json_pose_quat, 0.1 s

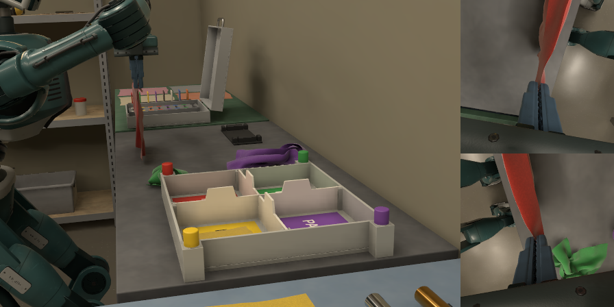R 342 -34 223, 0 2 -100, 100 1 0, 2. L 340 193 220, -2 1 -100, -100 0 2, 2. Base. Camera 310 -1491 401, 18 95 -25, 98 -19 -4
{"right": {"position": [0.342, -0.034, 0.223], "rotation": [0.007, -0.703, -0.711, -0.005], "gripper": 0.002}, "left": {"position": [0.340, 0.193, 0.220], "rotation": [0.003, 0.707, -0.707, -0.008], "gripper": 0.002}, "base": [0.000, 0.000, 0.000]}

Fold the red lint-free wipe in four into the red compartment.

{"right": {"position": [0.352, -0.035, 0.202]}, "left": {"position": [0.349, 0.194, 0.200], "rotation": [0.003, 0.708, -0.707, -0.007], "gripper": 0.000}}
